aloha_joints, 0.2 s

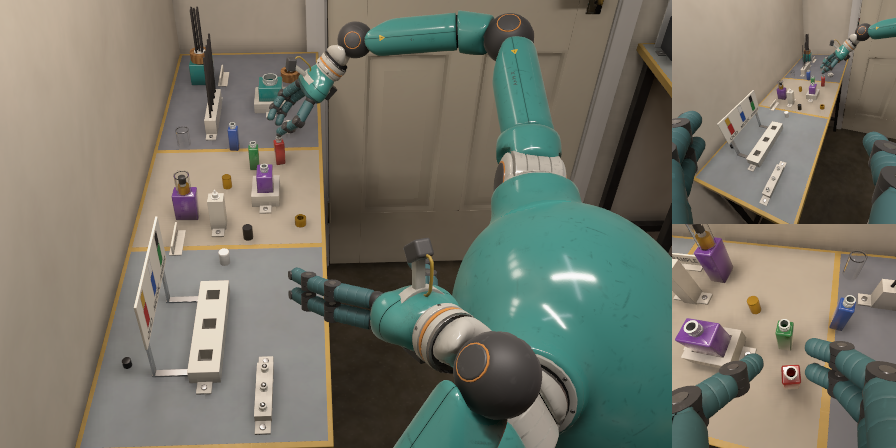R joints 36 113 -16 91 -43 42 -128, 584 -456 106, 61 35 -71, 49 -87 0, 34, tips 0 -26 145, 12 25 147, -12 25 147. L joints 80 81 49 138 -57 95 -55, 271 204 373, 64 -69 -33, -76 -62 -17, 126, tips 0 75 145, 12 -74 147, -12 -74 147. Torso joints 359. Base. Camera 164 754 937, 18 -73 -66, -97 -24 0
[1.404, 1.419, 0.858, 2.414, -1.002, 1.650, -0.959, 1.00, 0.000, 0.075, 0.145, 0.012, -0.074, 0.147, -0.012, -0.074, 0.147, 0.620, 1.975, -0.271, 1.589, -0.751, 0.731, -2.227, 0.27, 0.000, -0.026, 0.145, 0.012, 0.025, 0.147, -0.012, 0.025, 0.147, 0.359, 0.000, 0.000, 0.000]

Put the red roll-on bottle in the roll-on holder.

[1.404, 1.419, 0.858, 2.414, -1.002, 1.650, -0.959, 1.00, 0.000, 0.075, 0.145, 0.012, -0.074, 0.147, -0.012, -0.074, 0.147, 0.620, 1.981, -0.276, 1.591, -0.742, 0.727, -2.231, 0.27, 0.000, -0.026, 0.145, 0.012, 0.025, 0.147, -0.012, 0.025, 0.147, 0.359, 0.000, 0.000, 0.000]
